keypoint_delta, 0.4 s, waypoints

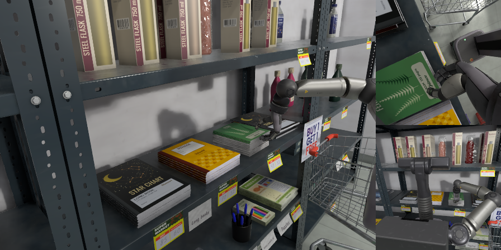R 269 374 972, -70 57 42, 49 82 -30, 27, tips 13 20 104, 18 60 105, 3 59 106, -11 60 102. Base. Camera 459, -2 32 95, 100 5 0

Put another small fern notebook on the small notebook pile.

R508490487503497507496491510t500500500i500499500m500500500r500501501 B500500500
